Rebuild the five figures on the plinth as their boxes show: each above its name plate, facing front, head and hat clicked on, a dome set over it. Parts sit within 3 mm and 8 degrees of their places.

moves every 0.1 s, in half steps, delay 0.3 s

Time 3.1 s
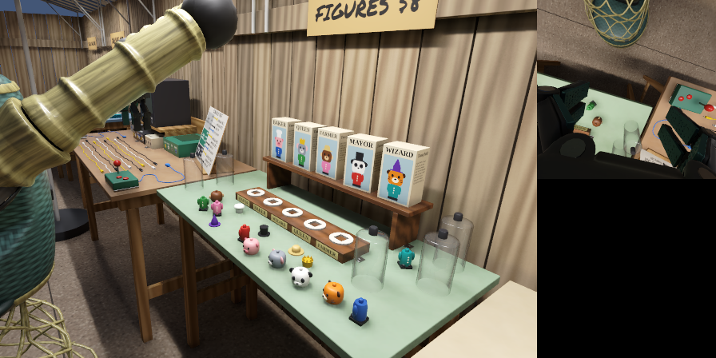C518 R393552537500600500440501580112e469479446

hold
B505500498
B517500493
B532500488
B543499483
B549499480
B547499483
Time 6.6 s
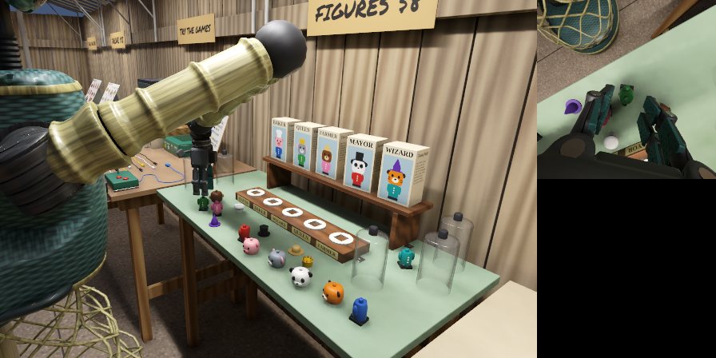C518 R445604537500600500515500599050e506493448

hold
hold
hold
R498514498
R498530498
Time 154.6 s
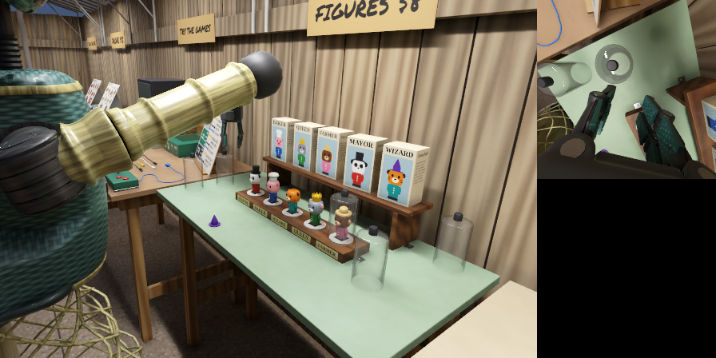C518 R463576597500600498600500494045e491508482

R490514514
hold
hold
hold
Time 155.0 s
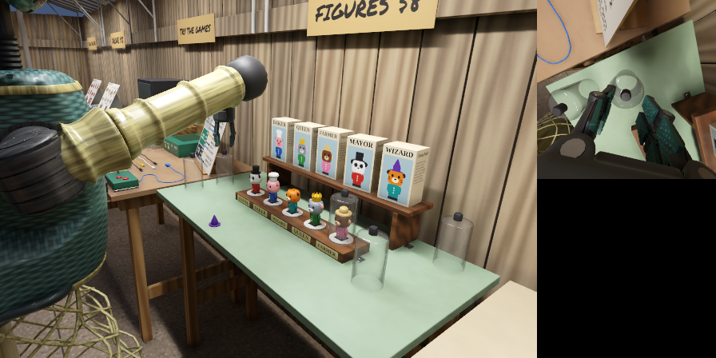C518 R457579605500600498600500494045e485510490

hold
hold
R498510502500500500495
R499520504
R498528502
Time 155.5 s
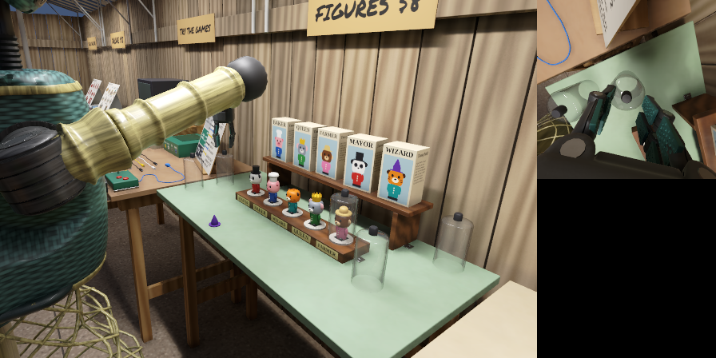C518 R457579605500600499600500494045e485510490

R498528500
R500524500
R500518500
hold
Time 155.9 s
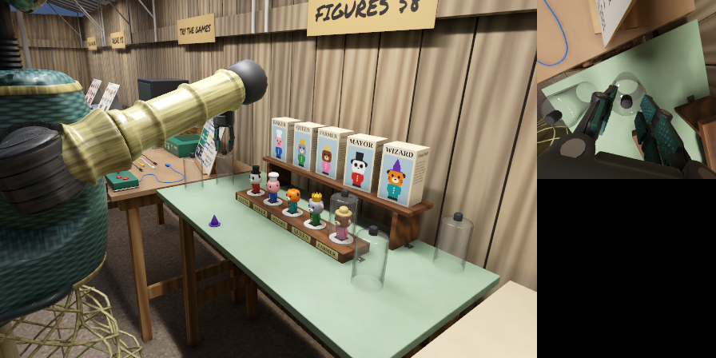C518 R456585606500600499600500494040e486513491

hold
hold
R500500500500500500468
hold
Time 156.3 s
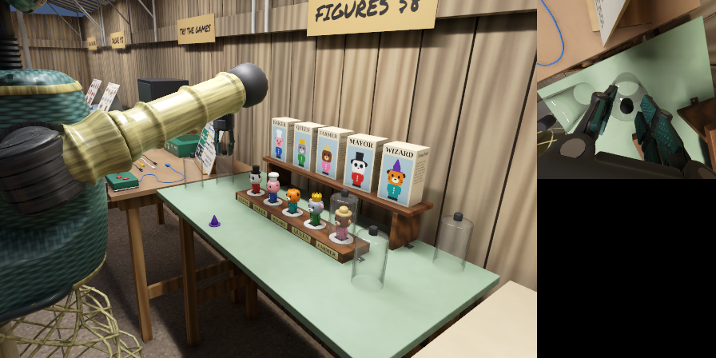C518 R456587606500600499600500494040e486514491

hold
hold
hold
hold
R500492500
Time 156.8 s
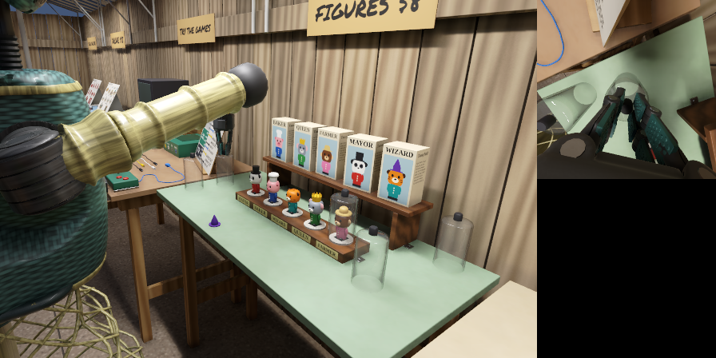C518 R456587606500600499600500494016e486514491

R500480500
R505462491
R515440477
R526426462
R538428446
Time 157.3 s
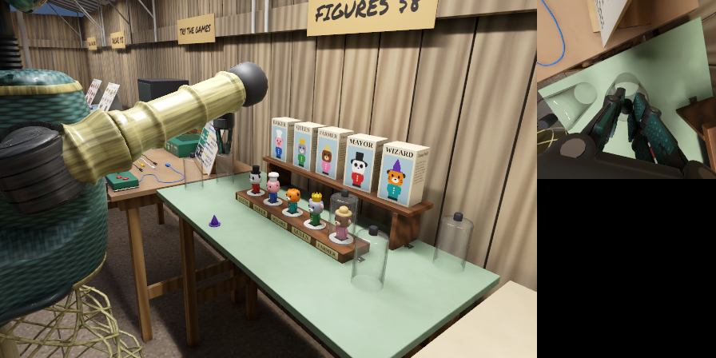C518 R457583605500600499600500494016e486512490

R545434438
R547432436
R545432436
R544432434
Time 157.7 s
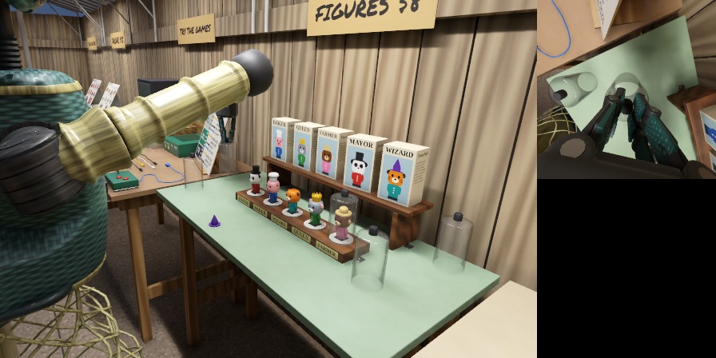C518 R465567595500600499600500494016e493503478

R546434434
R548438434
R552454429
R555482423
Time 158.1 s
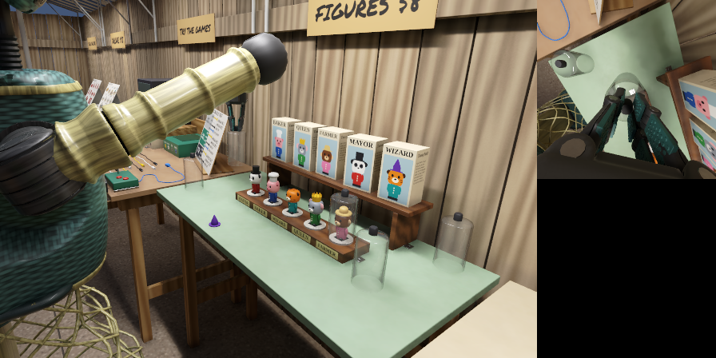C518 R475553580500600499600500494016e499495463

R553514427
R543542441
R526552462
R513540482
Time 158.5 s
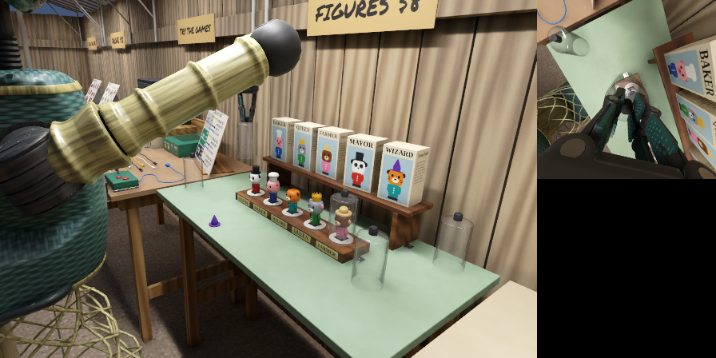C518 R485547566500600499600500494016e506493446

R505522493
R502508498
hold
hold
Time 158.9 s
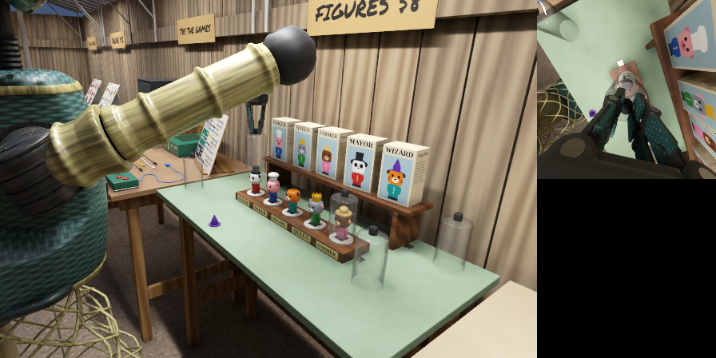C518 R491557559500600499600500494016e510497441

hold
hold
R498510502
R496524503e507518503
R496544503
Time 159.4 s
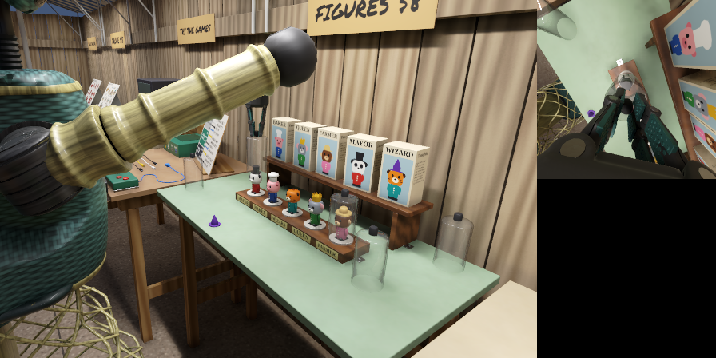C518 R491557558500600499600500494016e510497440

R500558502
R500560502
R498556500
R498546500
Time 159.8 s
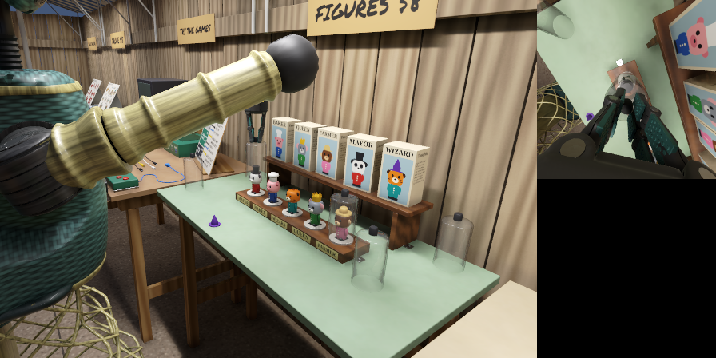C518 R491568559500600499600500494016e512501442

R500532500
R500522500
R500516498
R500512500
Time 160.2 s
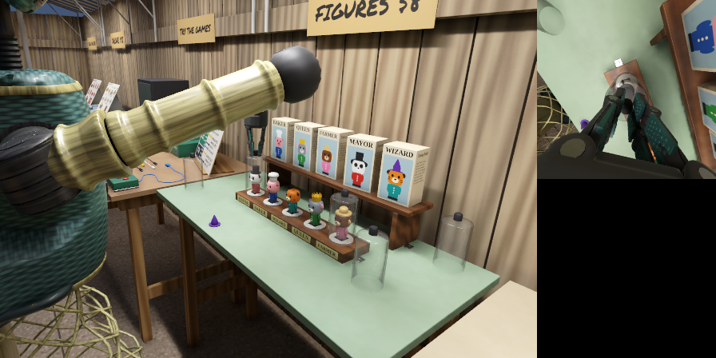C518 R490577559500600499600500494016e513506442

R500510500
R500506500
hold
hold
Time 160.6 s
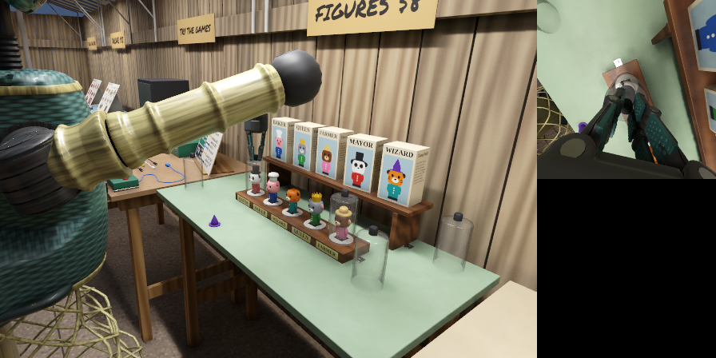C518 R490579559500600499600500494016e514507443

R500506500500500500524
hold
hold
hold
hold
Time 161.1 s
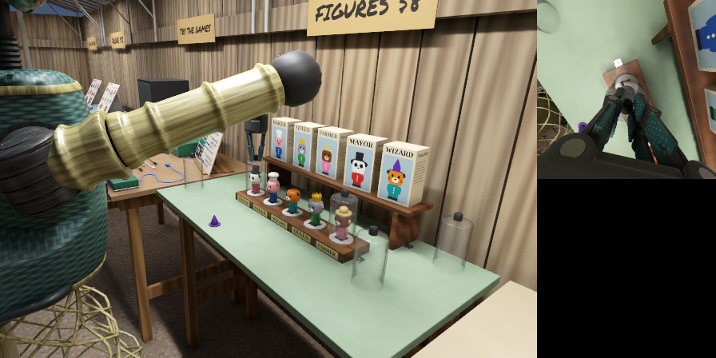C518 R490580559500600499600500494029e514507443

hold
R500494500
R500482500
R492464503
R479444509500502500500
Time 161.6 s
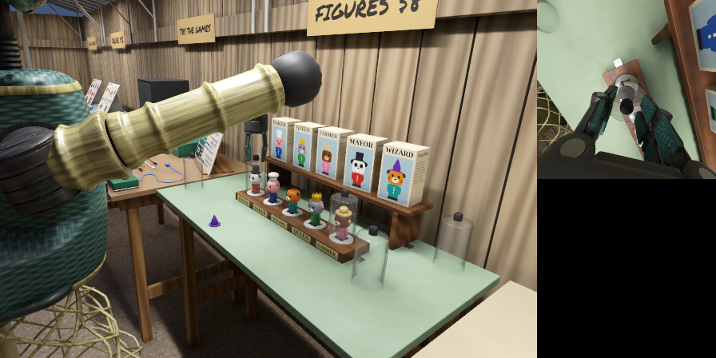C518 R490580559500600499600500494040e514507442

R457448523500506500500
R433470537500510500500
R416494543500514500500e474490555
R410506546500514500500
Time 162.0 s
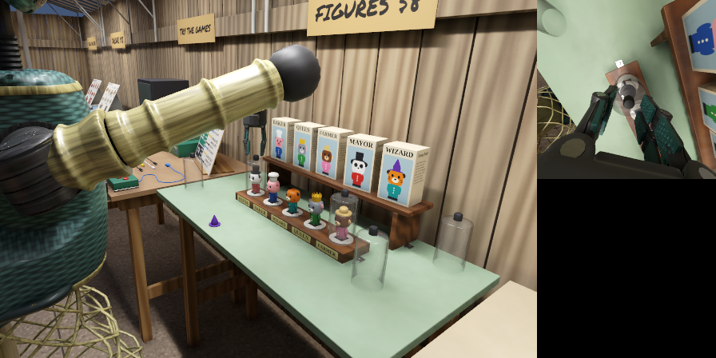C518 R488571560500600499600500492040e511502445

R408512547500514500500
R408514547500514500500
R408514547500514502500
R408514547500514502500
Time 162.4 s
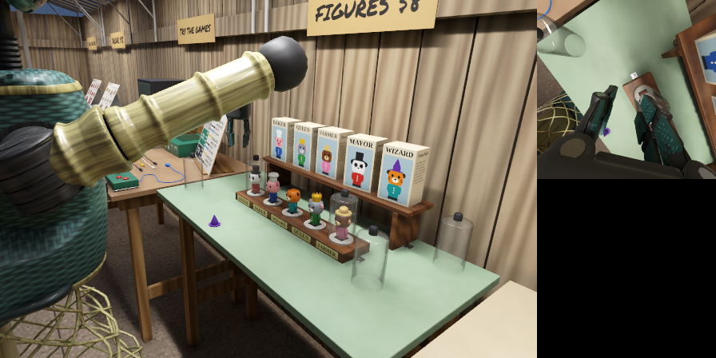C518 R469570570500600499598500482040e504499458

R408514547502514500500
R410512546502514500500
R414514544500514500500
R421516541500512500500
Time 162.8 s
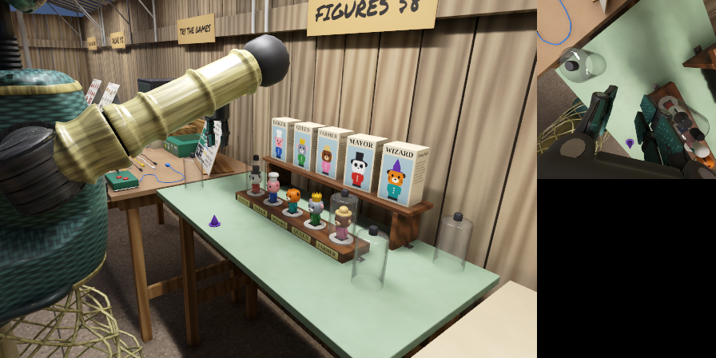C518 R446573582500600499596500470040e494498473

R436520532502510502500
R461520520502506502500
R483514509
hold
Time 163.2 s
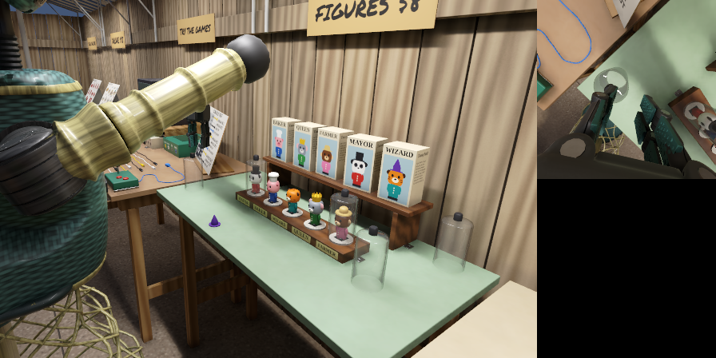C518 R430576590500600499593500462040e484498486

R500500500
hold
hold
hold
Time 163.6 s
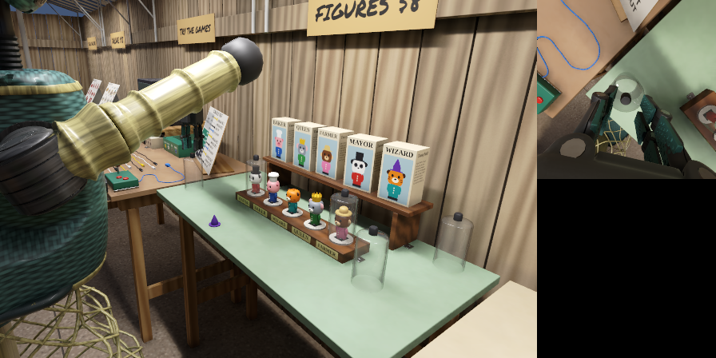C518 R426579592499600499592501461040e482499487

R498510498
R496520499
R498528498
R500530500
R500524500
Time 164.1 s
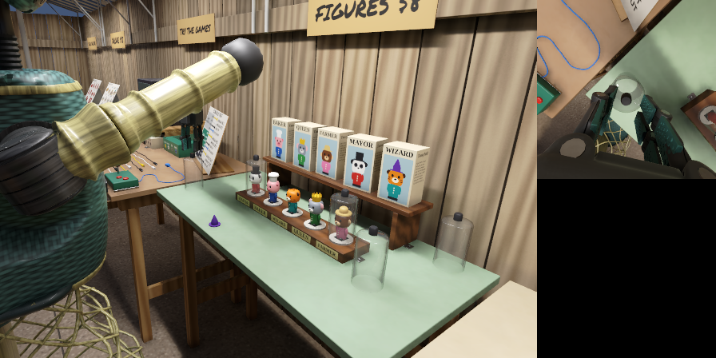C518 R426582591499600499592501461040e483500488

R498516500
R498510500
hold
hold
